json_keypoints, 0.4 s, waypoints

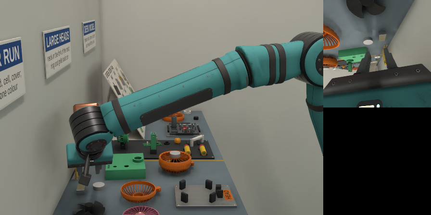R 744 383 75, 48 -47 -74, 69 72 0, 36. Base. Camera 77 1109 509, 50 -83 -26, -86 -52 1
{"arm": {"points": [685.6, 438.5, 164.2, 724.1, 362.4, 75.2, 763.1, 402.8, 75.1]}, "base": [0.0, 0.0, 0.000]}

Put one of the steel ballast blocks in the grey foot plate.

{"arm": {"points": [702.7, 453.6, 95.8, 751.2, 367.8, 21.9, 790.2, 408.2, 21.9]}, "base": [-0.1, 0.1, 0.000]}
